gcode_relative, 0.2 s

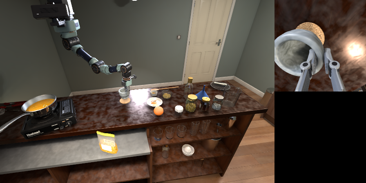R 356 466 1157, -6 -5 -100, 77 64 -8, 15. Base. Camera 1388 464 1786, -85 7 -52, 12 99 -5

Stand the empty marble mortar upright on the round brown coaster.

G91 G1 X0.5 Y0.4 Z-16.1 A-0.4 B0.3 C0.0 S0.0
